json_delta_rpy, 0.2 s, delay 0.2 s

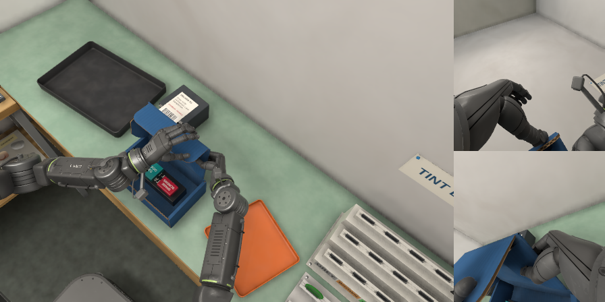R 664 -121 171, -7 97 -25, 96 0 -27, 3, tips 10 26 104, 17 41 105, 3 42 105, -10 46 100, -24 44 92. L 625 -128 286, 80 -48 -36, -36 9 -93, 61, tips 14 1 104, 18 -73 105, 3 -73 105, -10 -74 102, -23 -75 92. Base. Camera 318 -401 981, 44 24 -87, 59 -81 7

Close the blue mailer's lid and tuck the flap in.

{"right": {"position": {"x": 0.9, "y": -0.4, "z": -0.2}, "rotation": {"roll": 0.1, "pitch": 0.5, "yaw": 0.0}, "grip": 0.00}, "left": {"position": {"x": 1.9, "y": 0.2, "z": -3.7}, "rotation": {"roll": 0.0, "pitch": 2.2, "yaw": 0.0}, "grip": 0.74, "thumb": {"thumb_x": 0.3, "thumb_y": -1.6, "thumb_z": 0.9}}}
